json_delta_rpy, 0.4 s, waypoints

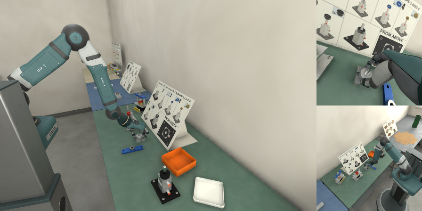R 213 -475 30, 27 -3 -96, -9 -100 0, 32, tips 15 21 124, 24 68 126, 6 69 125. Base. Camera -609 -437 587, 89 -17 -41, -20 -98 -3

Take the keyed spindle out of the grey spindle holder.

{"arm": {"position": {"x": 1.4, "y": 23.0, "z": 17.6}, "rotation": {"roll": 0.0, "pitch": 0.0, "yaw": 0.5}, "grip": 0.18, "thumb": {"thumb_x": 0.2, "thumb_y": 7.1, "thumb_z": -1.5}, "index": {"index_x": -0.5, "index_y": -4.4, "index_z": -0.8}, "middle": {"middle_x": 0.0, "middle_y": -1.7, "middle_z": -0.2}}, "base": {"forward": 0.2, "left": 0.0, "turn_left": 0.0}}
